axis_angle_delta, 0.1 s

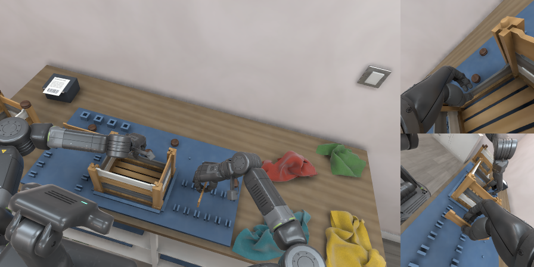R 444 -237 139, 0 0 -100, 1 100 0, 2, tips 15 37 124, 23 55 126, 6 53 126, -10 42 56, -22 42 51. L 538 45 91, 3 4 -100, -100 3 -3, 9, tips 15 -36 125, 23 -59 126, 6 -59 126, -10 -43 56, -22 -41 51. Base. Camera -29 -242 1003, 64 7 -77, 24 -96 11

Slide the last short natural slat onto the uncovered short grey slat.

right position: 0.1 2.2 5.4; rotation: -0.84 -0.53 0.14 0.5; gripper: 0.0; thumb: 0.0 1.0 -0.3; index: -0.1 -0.5 -0.2; middle: 0.0 -0.6 -0.3; ring: 0.0 0.0 0.0; little: 0.0 0.0 0.0
left position: 0.0 -0.1 4.5; rotation: 0.71 0.64 0.29 0.1; gripper: 2.3; thumb: 0.0 0.8 -0.1; index: 0.0 -0.6 -0.1; middle: 0.0 -0.6 -0.1; ring: 0.0 0.2 0.5; little: 0.0 0.2 0.5
base: 0.0 0.0 0.0
